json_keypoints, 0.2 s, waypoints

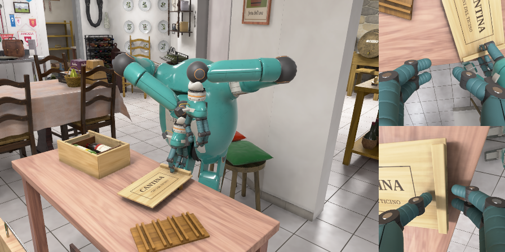R 381 85 882, 19 -3 -98, -98 10 -19, 28, tips 0 -23 146, 12 22 146, -12 22 147. L 463 199 1048, 1 0 -100, -50 -87 0, 31, tips 0 25 145, 12 -23 147, -12 -24 147. Base. Camera 1371 586 1441, -86 -39 -33, -42 91 3
{"right": {"points": [358.7, 89.0, 1000.2, 404.6, 82.4, 886.9, 357.5, 87.3, 877.8], "thumb": [0.0, -23.3, 145.7], "index": [11.5, 22.2, 146.1], "middle": [-11.5, 22.0, 146.8]}, "left": {"points": [461.9, 199.9, 1168.2, 450.4, 177.3, 1048.2, 475.7, 221.4, 1048.2], "thumb": [0.0, 24.5, 145.4], "index": [11.5, -23.4, 146.8], "middle": [-11.5, -23.5, 147.0]}, "base": [0.0, 0.0, 0.000]}

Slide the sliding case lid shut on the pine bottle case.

{"right": {"points": [358.4, 88.9, 1000.4, 401.7, 82.6, 886.6, 359.7, 86.9, 878.5], "thumb": [0.0, -18.3, 145.7], "index": [11.5, 19.2, 147.1], "middle": [-11.5, 17.0, 146.8]}, "left": {"points": [461.9, 199.9, 1168.2, 450.5, 177.4, 1048.2, 475.7, 221.4, 1048.2], "thumb": [0.0, 24.6, 146.2], "index": [11.5, -23.2, 146.8], "middle": [-11.5, -23.1, 146.2]}}
